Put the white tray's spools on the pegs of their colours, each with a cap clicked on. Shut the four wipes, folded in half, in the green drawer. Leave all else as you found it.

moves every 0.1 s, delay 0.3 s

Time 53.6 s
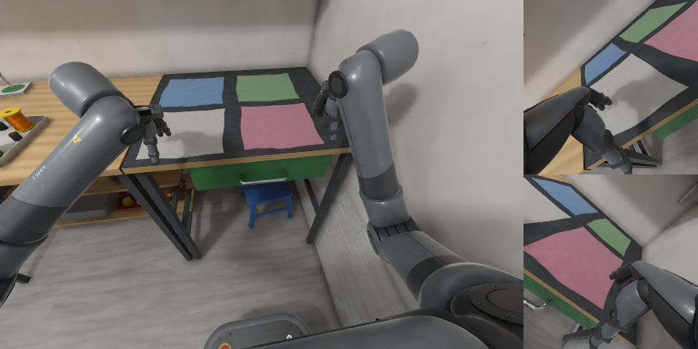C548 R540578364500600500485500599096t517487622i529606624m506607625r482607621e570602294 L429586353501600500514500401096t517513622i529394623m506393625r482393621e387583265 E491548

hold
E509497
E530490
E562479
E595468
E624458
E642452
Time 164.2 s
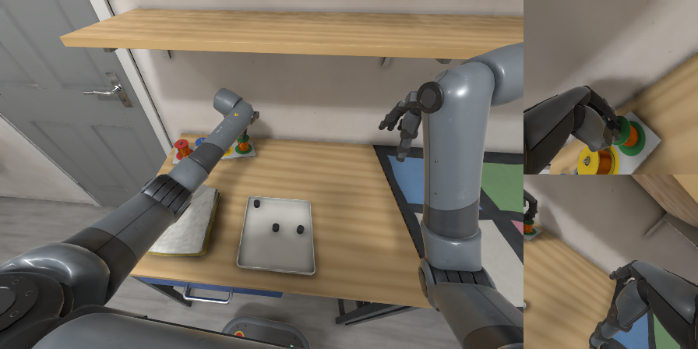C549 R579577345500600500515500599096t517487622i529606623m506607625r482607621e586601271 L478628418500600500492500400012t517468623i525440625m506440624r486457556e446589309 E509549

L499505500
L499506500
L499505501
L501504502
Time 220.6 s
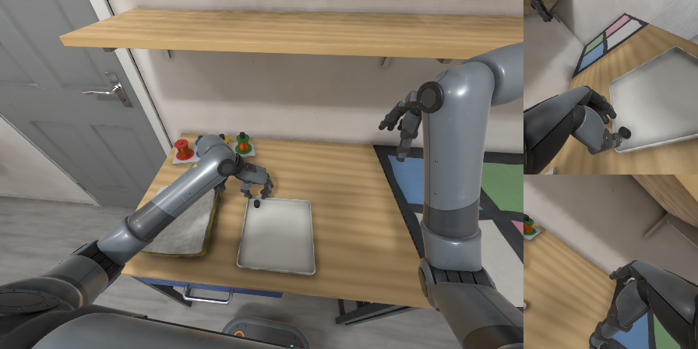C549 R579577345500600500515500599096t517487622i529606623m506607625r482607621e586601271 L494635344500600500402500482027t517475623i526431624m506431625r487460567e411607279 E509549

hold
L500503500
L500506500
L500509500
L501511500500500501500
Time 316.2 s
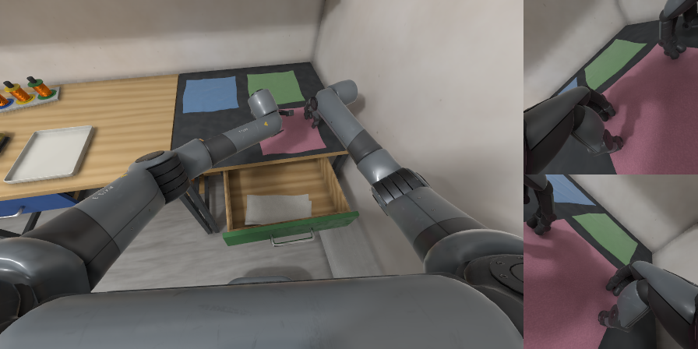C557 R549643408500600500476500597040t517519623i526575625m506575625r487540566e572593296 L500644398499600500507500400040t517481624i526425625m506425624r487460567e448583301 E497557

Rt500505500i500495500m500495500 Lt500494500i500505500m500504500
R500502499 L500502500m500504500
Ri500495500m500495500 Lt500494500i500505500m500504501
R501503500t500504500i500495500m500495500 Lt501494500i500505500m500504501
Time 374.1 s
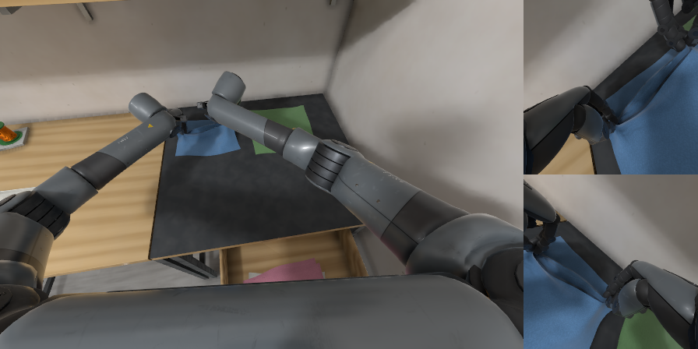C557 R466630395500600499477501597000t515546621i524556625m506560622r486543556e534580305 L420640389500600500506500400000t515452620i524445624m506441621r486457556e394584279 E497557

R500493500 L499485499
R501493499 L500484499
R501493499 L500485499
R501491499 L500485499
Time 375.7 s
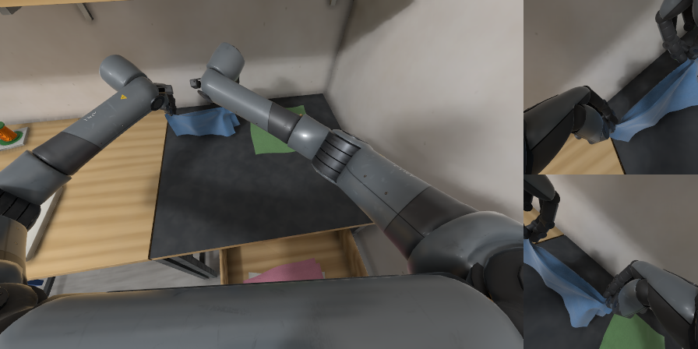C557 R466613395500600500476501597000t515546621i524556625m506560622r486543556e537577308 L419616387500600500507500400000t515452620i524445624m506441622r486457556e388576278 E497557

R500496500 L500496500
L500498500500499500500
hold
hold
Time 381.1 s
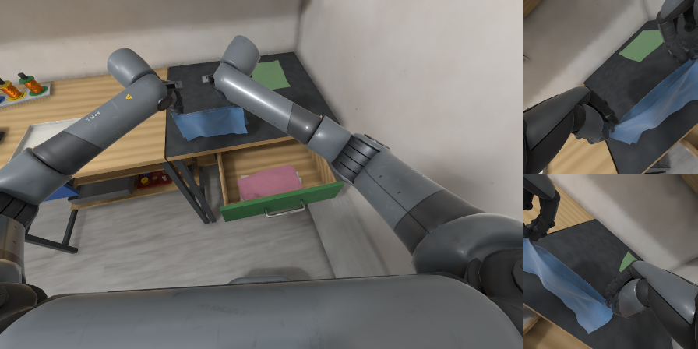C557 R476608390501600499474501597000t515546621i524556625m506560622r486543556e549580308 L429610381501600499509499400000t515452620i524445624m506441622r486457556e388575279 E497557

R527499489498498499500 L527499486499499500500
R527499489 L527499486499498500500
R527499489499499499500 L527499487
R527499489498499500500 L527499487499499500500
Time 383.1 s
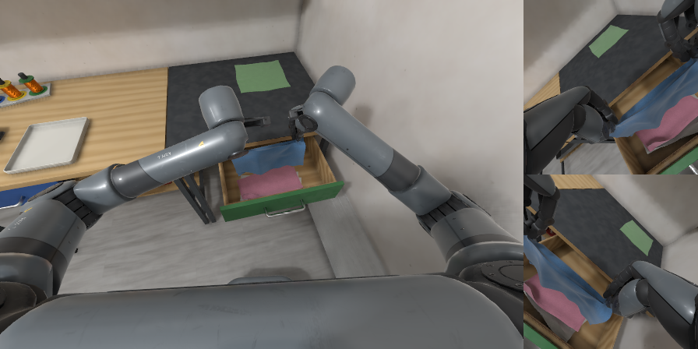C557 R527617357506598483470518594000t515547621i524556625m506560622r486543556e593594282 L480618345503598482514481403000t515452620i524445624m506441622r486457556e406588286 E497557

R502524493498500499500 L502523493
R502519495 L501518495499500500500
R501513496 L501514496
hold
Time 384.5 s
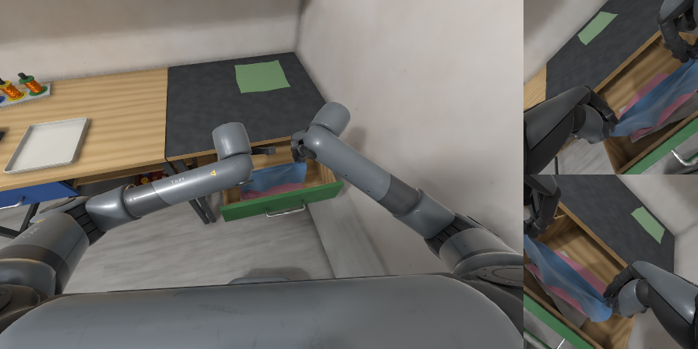C557 R529634350507597479470522593000t515547621i524556625m506560622r486543556e595599273 L483635338503597478514478404000t515452620i524445624m506441622r486457556e406594281 E497557

R499510502503499501500 L500510502503500500500
R499511503504500501500 L499511503504500501500
R499510504505500502500 L499511505505501501500
R499509506505500502500 L498510506505501501500
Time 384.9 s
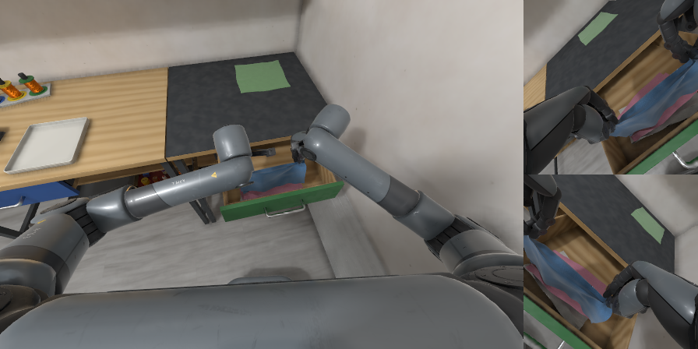C557 R529635350506598480469521593000t515547621i524556625m506560622r486543556e595599272 L483637339503598479514479403000t515452620i524445624m506441622r486457556e406594281 E497557

R498509507505500501500 L498509507505500500500
R498510507505500501500 L498509507505499500500
R498510507505500502500 L498509507505500501500
R498509507505500502500 L498509508505500501500
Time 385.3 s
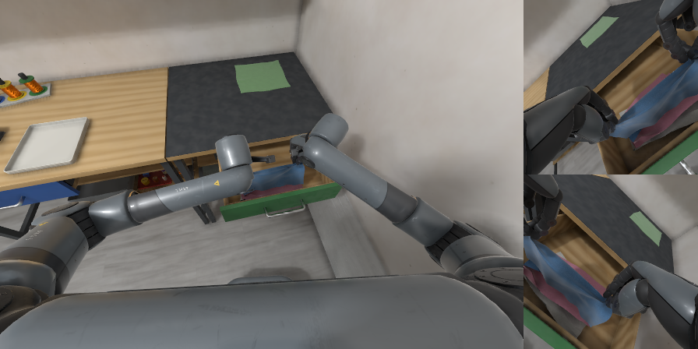C557 R529640352504599486469514594000t515547621i524556625m506560622r486543556e595601270 L483642341502599486513486402000t515452620i524445624m506441622r486457556e406595279 E497557

R498508507505500502500 L498508508506500501500
R499509507505500502500 L499509507506500500500
R499510507505500502500 L498509506506500500500
R498509507505500501500 L498509507505500501500i499515494
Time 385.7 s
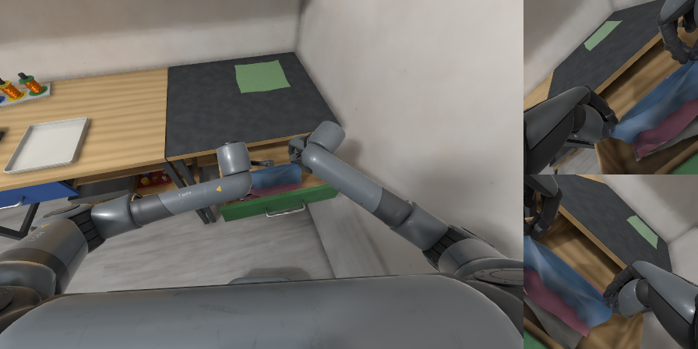C557 R528644356502600493468507595000t515547621i524556625m506560622r486543556e594602268 L482645345501600493514493401000t515452620i524445624m506441622r486457556e406596278 E497557

R498509507505500501500 L498509507505500501500
R498509507505500502500 L499508507505500500500e500500501
R499508506504500502500 L498508506504500500500t506479489m500507497
R499506505504500501500 L498507505503500501500i499513494
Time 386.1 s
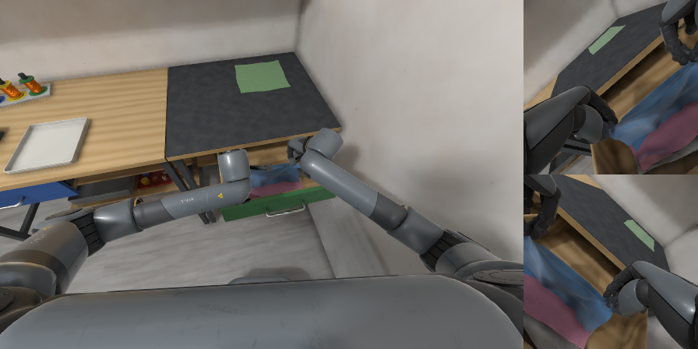C557 R527648359500600500468499595000t515547621i524556625m506560622r486543556e593604266 L481649348500600501514501401000t515452620i524445624m506441622r486457556e406597277 E497557

R499505503 L499504504503500501500
L499502502
R500500501
hold
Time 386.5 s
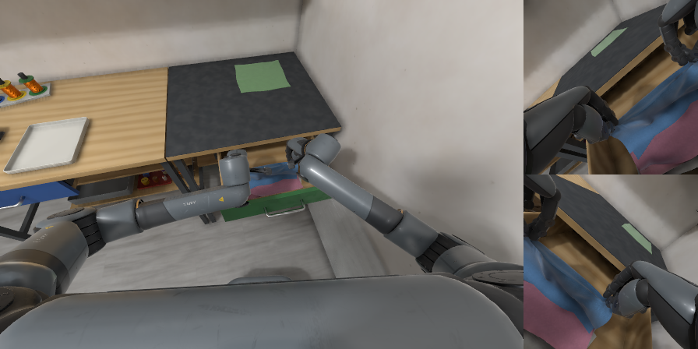C557 R526651362497600507468493595000t515547621i524556625m506560622r486543556e592606265 L480653351499600507513507401000t514452620i524448624m506441622r486457556e406597277 E497557

hold
L500500500
hold
R500501501501500501500 L500500501501499500500
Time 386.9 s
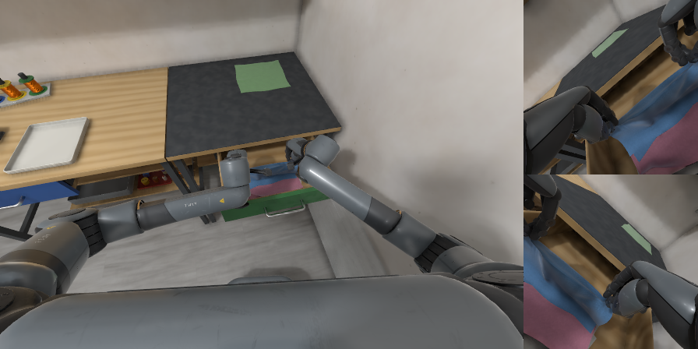C557 R526652363497600507468492594000t515547621i524556625m506560622r486543556e591606265 L480653351499600508514509401000t514452620i524448624m506441622r486457556e406598277 E497557

R500502503503500501500 L499501503502499500500
R500502504503501501500 L499502504503500500500
R499502505503501501500 L499502505503500500500
R499502505503500501500 L499502505503500500500
R499502505504500501500 L499503504503500501500
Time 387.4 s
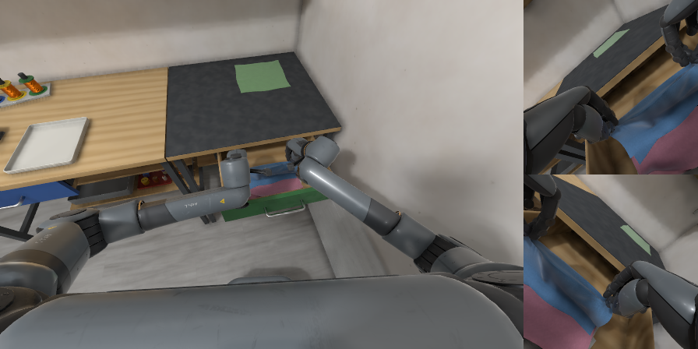C557 R526652364496599510468489594000t515547621i524556625m506560622r486543556e591606264 L480654352499599510514510402000t514452620i524448624m506441622r486457556e406598277 E497557

R499502504504500501500 L499503504503500501500
R499502504503500501500 L499502504503500500500
R499503505503500501500 L498502505503500500500
R499503505503500501500e499500500 L498502505503500501500
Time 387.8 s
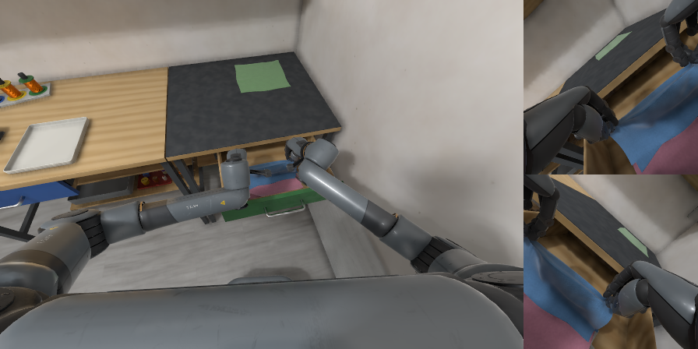C557 R525653366495599515469484594000t515547621i524556625m506560622r486543556e590608264 L480655354498599515514515402000t514452620i524448624m506441622r486457556e407598277 E497557

R499503504503500501500 L499502505504500501500
R500502505503500501500 L499502505504500500500
R500502505503500501500 L499502504503500500500
R499502505503500501500 L499502504503500500500
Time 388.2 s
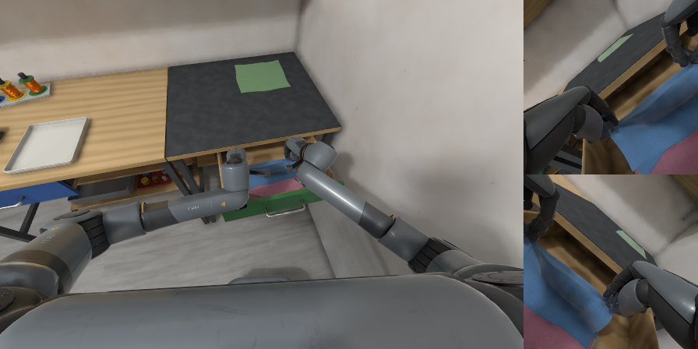C557 R525654368493598519469480593000t515547621i524556625m506560622r486543556e589608263 L479656357497598519514519403000t514452620i524448624m506441622r486457556e407599277 E497557

R499503504504500501500 L498502505503500500500
R499503504504500501500 L498503505503500501500
R499502504503501501500 L499502504503500501500
R499502505503501501500 L499502504503500500500
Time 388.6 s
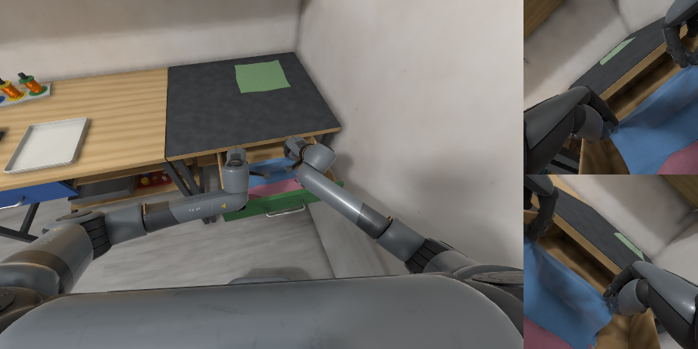C557 R524655370492597523470476592000t515547621i524556625m506560622r486543556e587609263 L479657359497597524514524404000t514452620i524448624m506441622r486457556e408599277 E497557

R499502505503500501500 L499502504503500500500
R499502504503500501500 L499502504503500500500
R500501503 L499502503
R500500501501500500500 L499501501501499500500
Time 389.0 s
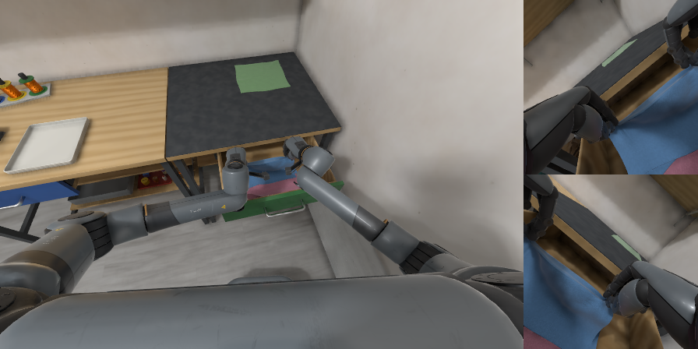C557 R524656372491596528471471591000t515547621i524556625m506560622r486543556e585611262 L478658361496596528514528405000t514452620i524448624m506441622r486457556e408600277 E497557

hold
hold
hold
R500501500 L500500500
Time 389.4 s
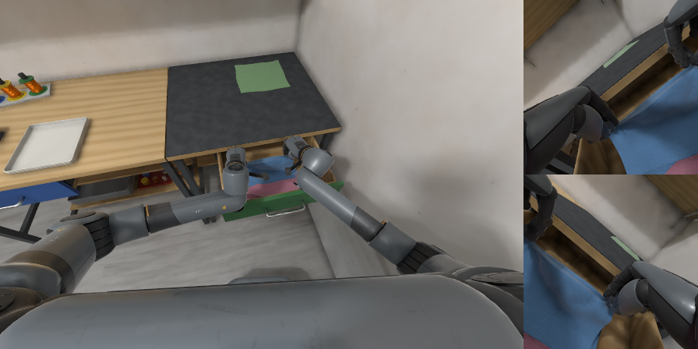C557 R523657373490595530471469590000t515547621i524556625m506560622r486543556e584612262 L478658362496595530514531406000t514452620i524448624m506441622r486457556e409600276 E497557

R500503501501500500500 L500502500501500501500
R500504501502500501500 L500504501502501501500
R500505501502500501500 L499505501502501501500
R500505501502500500500 L499505502502500500500
R500506501502500500500 L500505501503500500500
R500506502502500501500 L499506501
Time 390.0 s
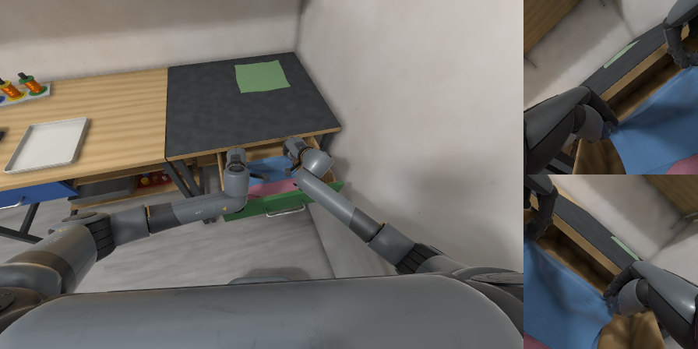C557 R523658374490594531471467590000t515547621i524556625m506560622r486543556e583612261 L478659362495595532514532406000t514452620i524448624m506441622r486457556e409600276 E497557

R500505502502500501500 L499506501502500501500
R500505502502500501500 L500506502502500500500
R499506501502500501500 L500506502503500500500
R500506501502500500500 L500505501
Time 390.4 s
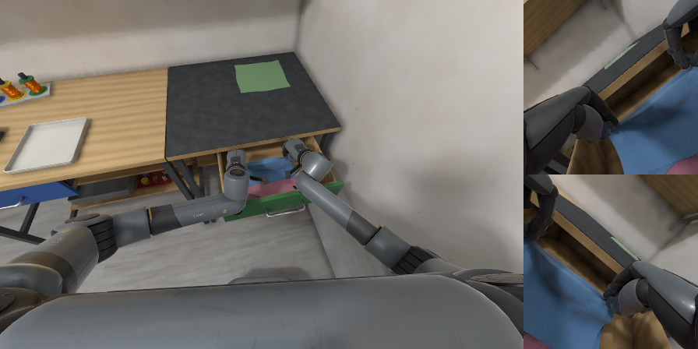C557 R523660375489594534471465589000t515547621i524556625m506560622r486543556e581614260 L477661363495594535513535407000t514452620i524448624m506441622r486457556e410601276 E497557

R500506501503500500500 L499505501502500501500
R499505501 L499505502503500501500
R500506501502500501500 L499505502
R500505503 L499505502502500500500e501498503
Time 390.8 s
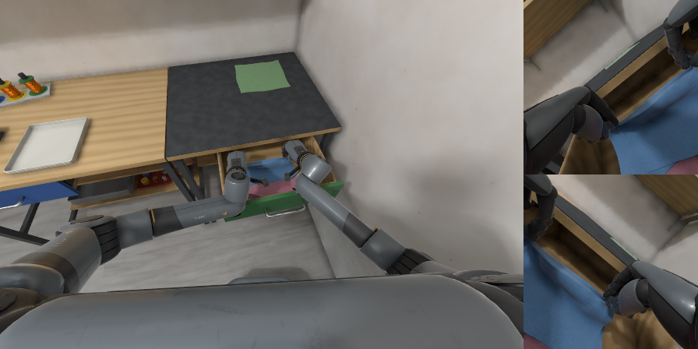C557 R523662375488593536472462588000t515547621i524556625m506560622r486543556e578615259 L477664364495593538513538408000t514452620i524448624m506441622r486457556e411602275 E497557

R500506502 L500505503e501498503
R499504503501500500500 L499505503
R499505503 L499505502
R499505503501500500500 L499505502501500500500
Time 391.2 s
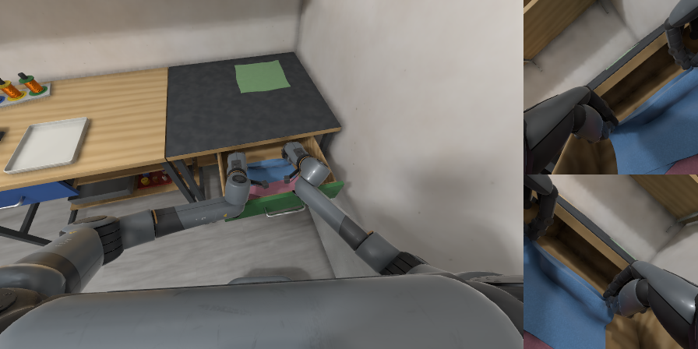C557 R523665376487591539472459587000t515547621i524556625m506560622r486543556e575616258 L477666365494591540513541410000t514452620i524448624m506441622r486457556e412603276 E497557

R500505502501500500500 L500505503
R499506503501500501500 L498508502501500501500
R500508505 L497511503
R500503503 L500504503499500500500
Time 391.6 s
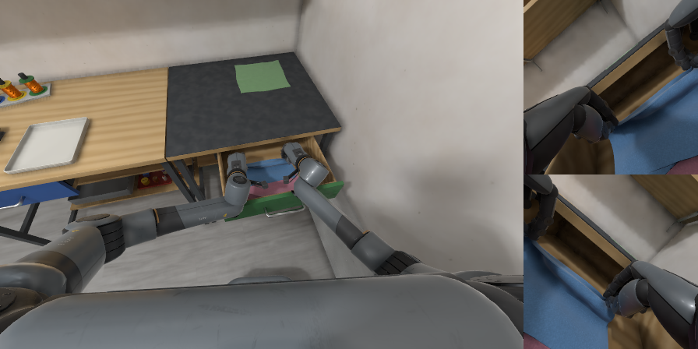C557 R522667377487591540472458586000t515547621i524556625m506560622r486543556e572617258 L477668366494591541513542410000t514452620i524448624m506441622r486457556e414603276 E497557

hold
hold
L499506498498500500500
hold
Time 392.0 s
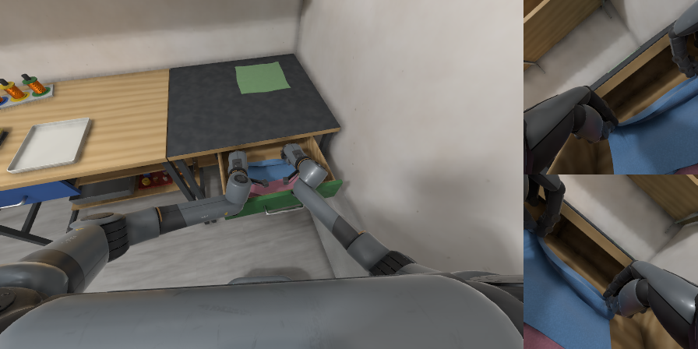C557 R522668379487590541472456586000t515547621i524556625m506560622r486543556e570618260 L477667370495589545513545412000t514452620i524448624m506441622r486457556e415603279 E497557

L500501503500500500500
R500500502 L501497502
L501495501
L501492499
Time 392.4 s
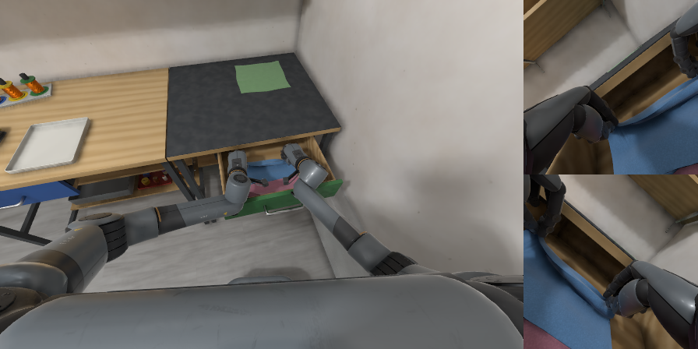C557 R522668378487590541472457586000t515547621i524556625m506560622r486543556e571618259 L477667369495590544513544411000t514452620i524448624m506441622r486457556e414603278 E497557

R499499499 L498494498
hold
R499500500
hold
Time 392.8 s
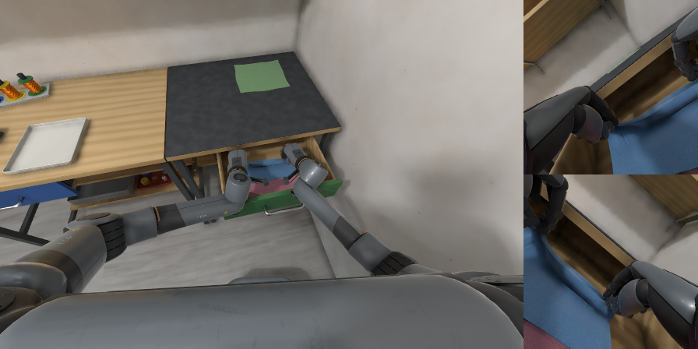C557 R522668378487590541472457586000t515547621i524556625m506560622r486543556e571617258 L477664368495589544513545412000t514452620i524448624m506441622r486457556e413602276 E497557

hold
hold
hold
R500500500499500499500 L500500500499500500500
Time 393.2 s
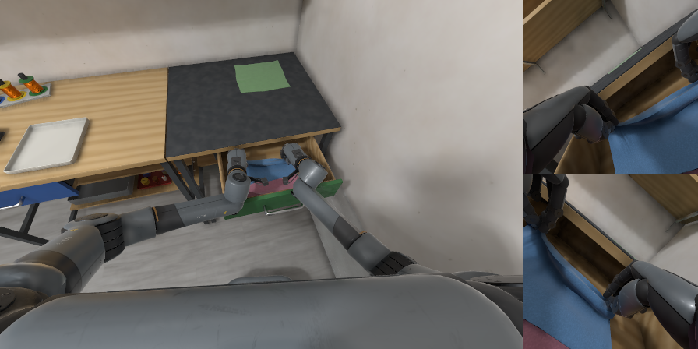C557 R522668378487590541472457586000t515547621i524556625m506560622r486543556e571617258 L477664368495589545513545412000t514452620i524448624m506441622r486457556e413602277 E497557

R500500500498500499500 L500501499498500500500
R500498500497500499500 L500501499496500500500
R500497499495500499500 L500502499495500500500
R500496500495500499500 L500502499494500499500
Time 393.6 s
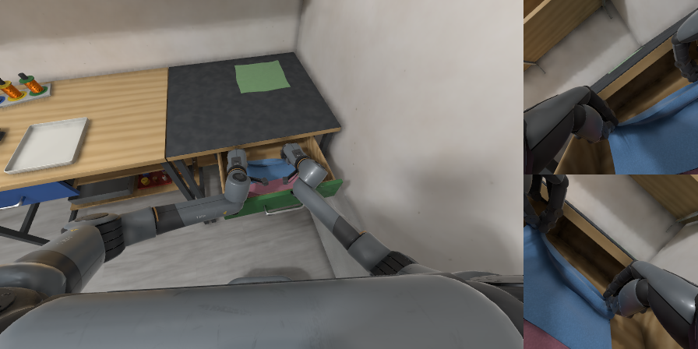C557 R522668378487591540472458586000t515547621i524556625m506560622r486543556e571617259 L477664368495590544513544411000t514452620i524448624m506441622r486457556e413602277 E497557

R500496500495499498500 L501503498494500499500
R500497500495499498500 L500502498494500500500
R500497500495500498500 L500502498494500500500
R500497500495500499500 L500502499495500500500
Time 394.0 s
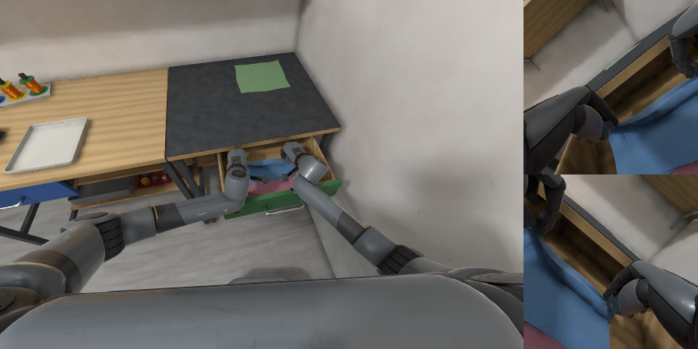C557 R522667378488593536471463588000t515547621i524556625m506560622r486543556e575615262 L477665368495592539513539409000t514452620i524448624m506441622r486457556e413602277 E497557

R499496500496500499500 L500502499495500500500
R500498500497500499500 L500501499496500500500
R499499500497500499500 L500501499497500499500
R500499500
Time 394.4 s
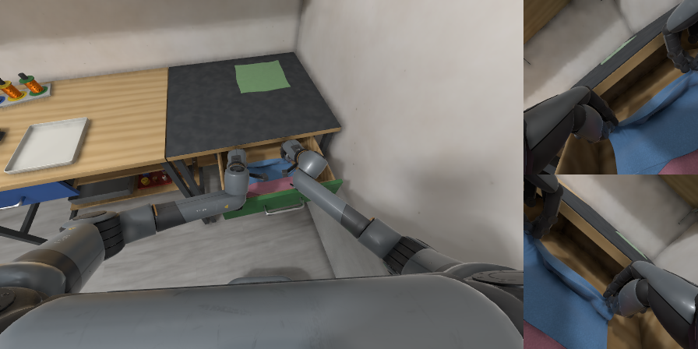C557 R522666378491596528470471591000t515547621i524556625m506560622r486543556e578612266 L477666367496595530514530406000t514452620i524447624m506441622r486457556e413602278 E497557

hold
R500500499
hold
hold
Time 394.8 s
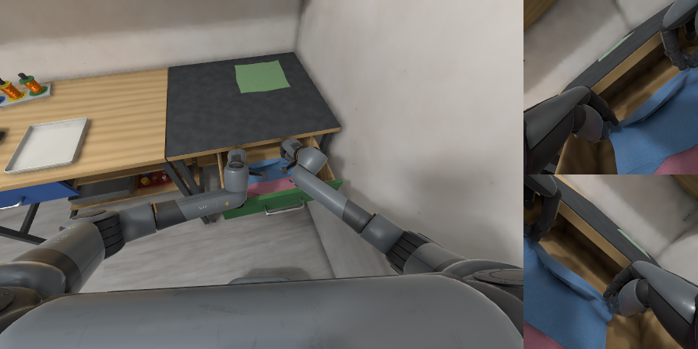C557 R522665377492597524470475592000t515547621i524556625m506560622r486543556e580611268 L477666366497597526514526404000t514452620i524447624m506441622r486457556e413601278 E497557

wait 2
R501497498499500500500 L500497498499500500500
R501493496 L500493495498500500500
R502489493498500499500 L501490493497500500500
R503487491497500498500 L502487491497500500500e493495502
R503485490497500499500 L502486490497500500500
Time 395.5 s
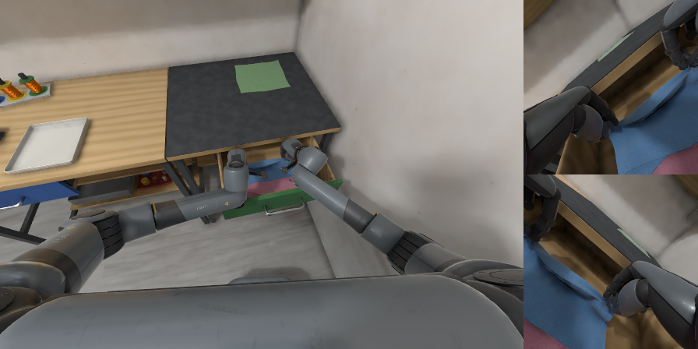C557 R522664377492597523470475592000t515547621i524556625m506560622r486543556e580611267 L477666365497597525514525404000t514452620i524447624m506441622r486457556e413601278 E497557

R503486490496500499500 L502486489496500500500
R503486490495500498500e513491504 L502487489494500500500
R502486489493500498500 L502487489493500499500
R502487489493500498500 L502487489493500499500
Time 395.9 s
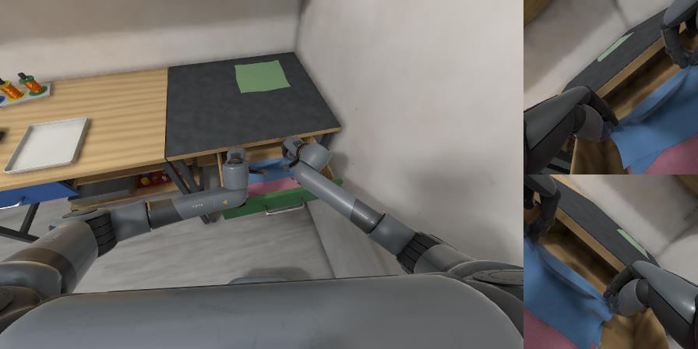C557 R523659373493598520470479593000t515547621i524556625m506560622r486543556e584609267 L478660361497598521514521403000t514452620i524447624m506441622r486457556e410599278 E497557

R502487489493499498500 L502487488493500499500
R503487489494500498500 L503487489493500499500
R503487489494500498500 L503488489493500500500
R502487488493500498500 L503488488493500500500
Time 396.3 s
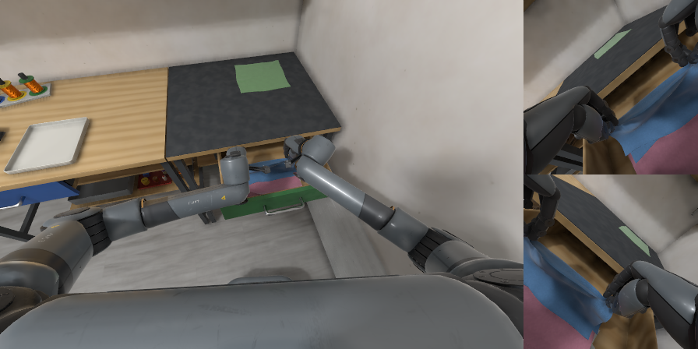C557 R524654368496599512469488594000t515547621i524556625m506560622r486543556e589606268 L479655357498599512514512402000t514452620i524447624m506441622r486457556e408598278 E497557

R503486489493500497500 L503487488493500499500e497494504
R503487489493500497500 L503487489493500499500
R502487489493500498500 L502486490493500499500
R503486489493500498500 L502487489493500499500
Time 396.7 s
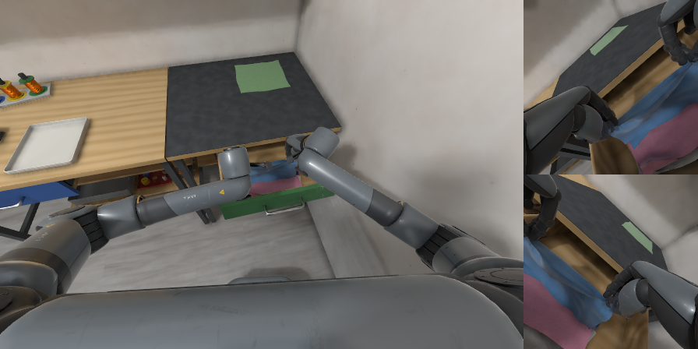C557 R526648362499600501469499595000t515547621i524556625m506560622r486543556e592603269 L480649351499600501514501401000t514452620i524447624m506440622r486457556e407597278 E497557

R503485490494500498500 L502487489494500500500
R502486490494500498500 L503486490493500500500
R502487490493500497500 L503486490492500499500
R503487490492500497500 L503487490492500499500
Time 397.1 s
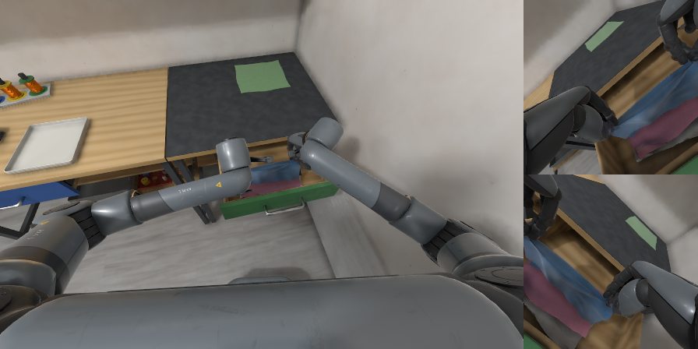C557 R527642357503600492469509595000t515547621i524556625m506560622r486543556e594601271 L482644346501600491514491401000t514452620i524447624m506440622r486457556e406595280 E497557

R503488489491500497500 L502488489492500499500
R503491487492499497500 L503491487492500499500
R503494485493499498500 L503495485493500499500
R504497486494500498500 L503497486493500499500
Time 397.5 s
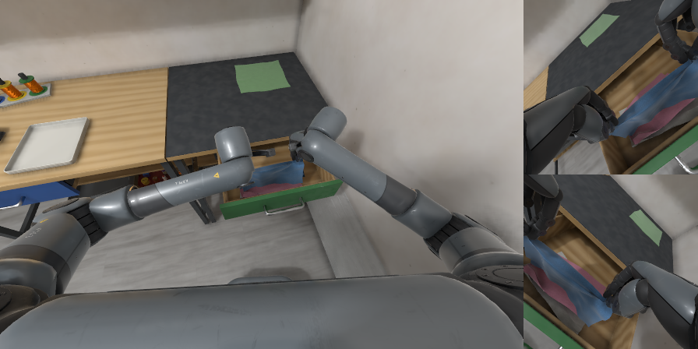C557 R529636353506598482470519593000t515547621i524556625m506560622r486543556e595599273 L483638341503598481514480403000t514451620i524447624m506440622r486457556e406594281 E497557

R503499487494500498500 L503499487494500500500e501499501
R503500490495500498500 L503500489495501500500
R502500493496500499500 L502501492496501499500
R501500496
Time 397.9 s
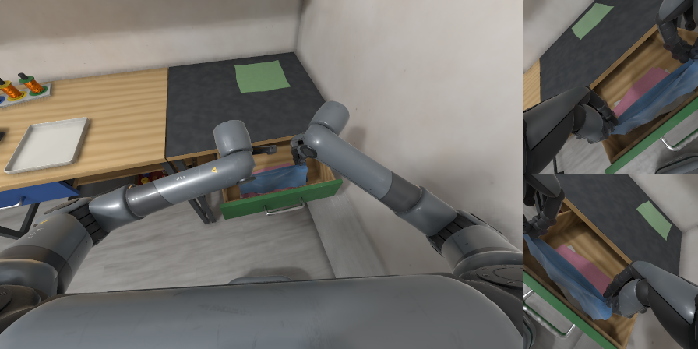C557 R530634346510596472470530591000t515547621i524556625m506560622r486543556e596597274 L484635335504595470514470406000t514451620i524447624m506441622r486457556e407595281 E497557

hold
hold
hold
hold
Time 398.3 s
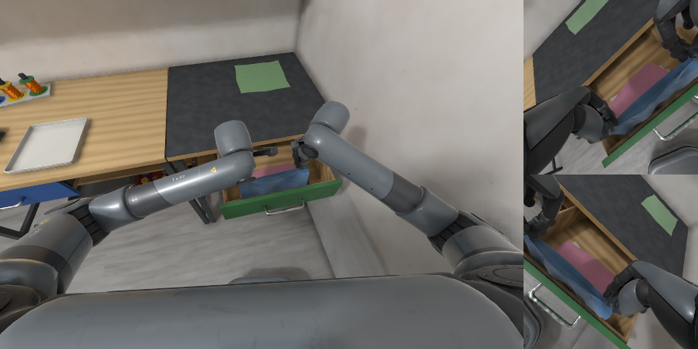C557 R531634343511594468470534589000t515547621i524556625m506560622r486543556e596597274 L485636332505594466513466407000t514451620i524447624m506441622r486457556e407595281 E497557

R500503501 L500502500
R500506501501500500500 L500505501501499501500
R500509502502501500500 L499509502502499501500
R500512503502501500500 L499512503503500500500
